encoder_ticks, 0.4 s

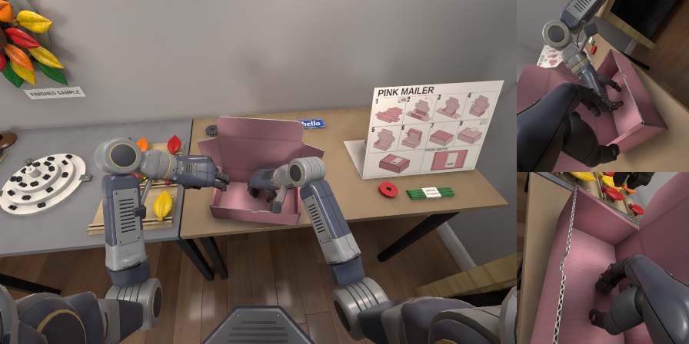R joints -4 20 -15 89 26 -77 -41, 483 -12 818, 7 -3 -100, 50 87 1, 30, tips 15 24 124, 24 69 125, 6 69 126, -10 40 67, -21 39 60. L joints 22 22 -14 109 53 -105 -79, 442 131 936, 37 -9 -92, 1 100 -10, 52, tips 15 -14 124, 24 -80 125, 6 -81 125, -10 -40 66, -22 -39 60. Torso joints 578. Base. Head 0 52. Camera 103 0 1432, 62 0 -79, 0 -100 0
1999,2276,1880,3062,2347,1176,1585,30,15,24,124,24,69,125,6,69,126,-10,40,67,-21,39,60,2298,2301,1886,3284,2650,853,1152,52,15,-14,124,24,-80,125,6,-81,125,-10,-40,66,-22,-39,60,578,0,0,2048,2049,2641

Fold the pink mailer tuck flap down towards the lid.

1999,2266,1878,3041,2340,1195,1577,34,17,25,124,24,78,127,6,70,126,-10,40,67,-21,39,60,2271,2303,1916,3345,2644,883,1373,52,14,-14,124,24,-80,125,6,-81,125,-10,-41,65,-21,-39,60,577,0,0,2048,2049,2640
